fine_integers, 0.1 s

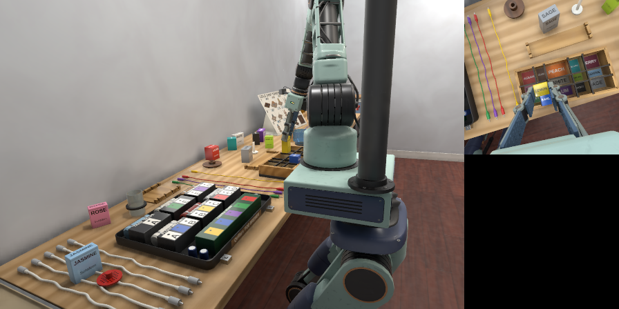R 293 -457 928, 30 -3 -95, -8 -100 1, 33. Base. Camera -122 798 1235, 46 -84 -28, -88 -46 -7
29314,-45742,92751,30866,-1174,4687,3288,0,0,0

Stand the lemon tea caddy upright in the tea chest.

29526,-45669,90951,30958,-1334,4575,2703,-2,-15,-5
